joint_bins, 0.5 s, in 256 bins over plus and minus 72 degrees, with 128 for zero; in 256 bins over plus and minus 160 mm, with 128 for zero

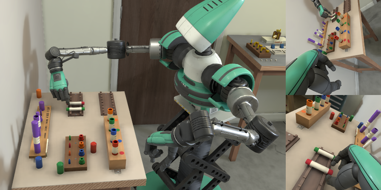R joints 88 36 -66 47 111 -90 -56, 602 -233 37, -25 8 -97, 31 95 0, 14, tips 15 26 124, 15 67 126, 7 43 74, -10 40 66, -21 39 60. L joints 95 68 -57 69 112 -97 -72, 526 422 187, 18 3 -98, -23 97 -1, 14, tips 15 -26 125, 15 -67 126, 6 -43 74, -10 -40 66, -22 -39 59. Torso joints 221. Base. Camera 956 1001 843, -45 -73 -51, -88 47 9

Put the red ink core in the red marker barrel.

128 128 124 127 131 130 126 13 128 133 127 128 123 127 128 128 127 128 129 127 128 129 127 128 128 128 128 128 128 128 37 128 128 128 128 128 128 128 128 128 128 128 128 128 128 128 128 128 128 128
